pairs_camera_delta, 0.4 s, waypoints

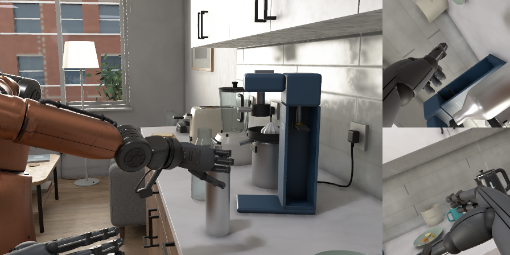R -134 142 490, 53 -6 85, 82 -25 -52, 81, tips 13 -10 103, 18 89 104, 3 90 105, -11 90 102. L 41 84 869, 31 15 94, -95 -4 32, 0, tips 54 -80 67, 19 -67 88, 4 -70 93, -11 -66 89. Camera 417, -1 -99 -17

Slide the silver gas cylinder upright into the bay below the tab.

R: position x=+0 y=-1 z=+0 | L: position x=+4 y=+15 z=+16 rotation rx=-0.1 ry=-1.2 rz=-0.1 thumb thumb_x=+0 thumb_y=+0 thumb_z=+0 index index_x=+0 index_y=+0 index_z=-1 middle middle_x=+0 middle_y=+0 middle_z=+0 ring ring_x=+0 ring_y=+0 ring_z=+0
